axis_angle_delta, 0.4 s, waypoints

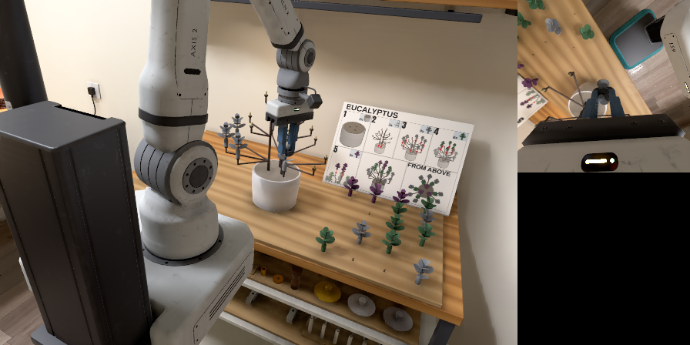R 380 -86 1114, 0 0 -100, -86 50 0, 19. Base. Camera -368 -353 1466, 80 36 -48, 44 -90 5

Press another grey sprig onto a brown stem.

position: 0.0 0.0 0.0; gripper: 2.9
base: 0.0 0.0 0.0
